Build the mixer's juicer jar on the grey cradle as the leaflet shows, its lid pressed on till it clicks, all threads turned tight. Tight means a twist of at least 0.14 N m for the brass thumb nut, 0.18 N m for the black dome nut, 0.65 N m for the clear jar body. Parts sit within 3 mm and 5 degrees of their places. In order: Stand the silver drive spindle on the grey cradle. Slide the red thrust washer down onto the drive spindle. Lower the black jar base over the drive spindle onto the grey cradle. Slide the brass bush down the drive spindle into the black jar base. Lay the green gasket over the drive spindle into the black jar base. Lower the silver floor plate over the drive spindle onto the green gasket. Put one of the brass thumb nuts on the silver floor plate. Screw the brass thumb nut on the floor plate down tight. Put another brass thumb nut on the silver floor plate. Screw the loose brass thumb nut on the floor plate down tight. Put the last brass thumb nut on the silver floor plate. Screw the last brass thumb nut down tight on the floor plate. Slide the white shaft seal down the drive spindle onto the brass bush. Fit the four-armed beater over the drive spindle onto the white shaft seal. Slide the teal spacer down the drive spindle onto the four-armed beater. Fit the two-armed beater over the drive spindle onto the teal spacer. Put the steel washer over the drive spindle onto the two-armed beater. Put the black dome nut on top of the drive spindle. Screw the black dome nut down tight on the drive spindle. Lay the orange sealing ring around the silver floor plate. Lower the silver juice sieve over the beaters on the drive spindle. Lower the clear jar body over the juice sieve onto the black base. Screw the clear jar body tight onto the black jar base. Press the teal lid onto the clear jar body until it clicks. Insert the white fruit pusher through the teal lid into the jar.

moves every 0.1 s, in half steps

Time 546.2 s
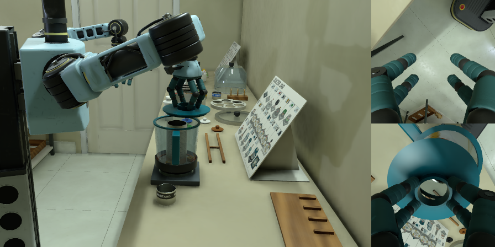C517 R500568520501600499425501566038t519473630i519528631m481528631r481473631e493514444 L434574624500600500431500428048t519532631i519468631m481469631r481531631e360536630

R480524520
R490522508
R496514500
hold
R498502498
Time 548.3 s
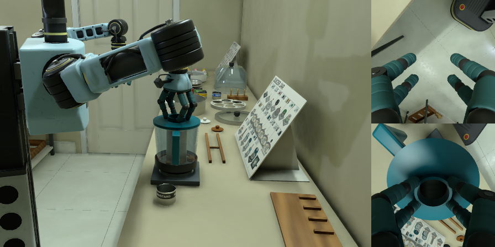C517 R494577519500600500425500566037t519474630i519527631m481527630r481473631e494517442 L434574624500600500431500428048t519532631i519468631m481469631r481531631e359535630

R500524498
R500524498
hold
hold
R500512496
R500502496
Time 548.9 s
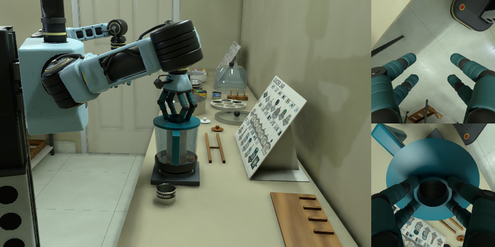C517 R494578519501600500425500566037t519474630i519526630m481526630r481473631e494517442 L434574624500600500431500428048t519532631i519468631m481469631r481531631e360535630

R500496498
R500494498
R500492498
hold
R498492498
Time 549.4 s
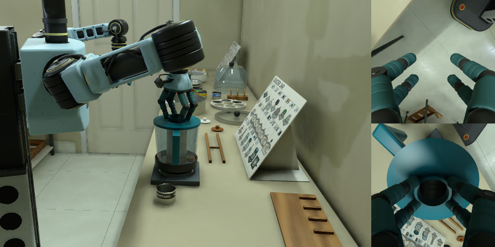C517 R494577519500600500425500566037t519474630i519527631m481526630r481473631e494517442 L434574624500600500431500428048t519532631i519468631m481469631r481531631e360536630

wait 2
R498496496
R498500496t499514496i500478493m500478493r500522493
Rt500505499i500492498m500492498r500508498
Rt500499500i500501500m500501500r500499500
Rt500497500i500503500m500503500r500497500
